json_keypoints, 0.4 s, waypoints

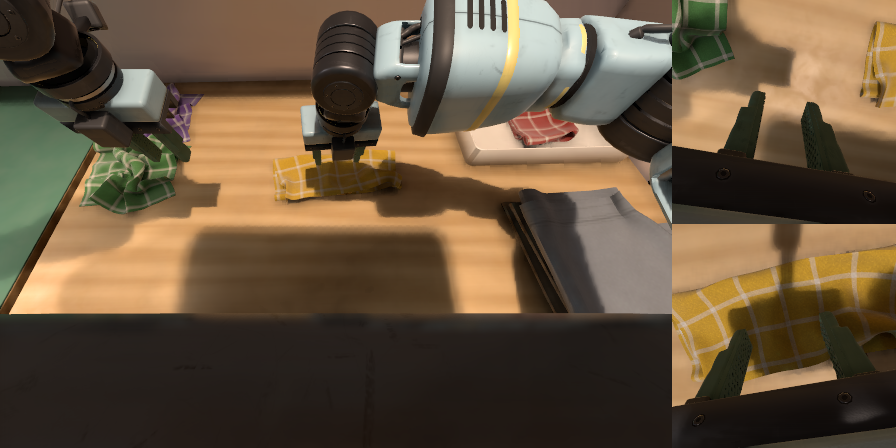R 534 -3 862, 29 4 -95, 11 -99 -1, 60. L 470 247 940, 19 0 -98, -1 -100 0, 33. Base. Head 0 62. Camera 201 0 1220, 47 0 -88, 0 -100 0
{"right": {"points": [499.1, -7.4, 976.3, 529.9, 37.3, 862.0, 538.8, -42.5, 861.4]}, "left": {"points": [446.9, 246.9, 1057.6, 469.6, 219.9, 939.8, 470.0, 273.2, 939.7]}, "base": [0.0, 0.0, 0.000], "head": [0.000, 1.081]}

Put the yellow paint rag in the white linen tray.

{"right": {"points": [504.0, -5.5, 930.9, 534.8, 39.0, 816.5, 543.3, -40.8, 815.9]}, "left": {"points": [447.0, 246.9, 1056.8, 469.6, 219.8, 939.0, 469.8, 273.1, 938.9]}, "base": [0.0, 0.1, 0.000]}
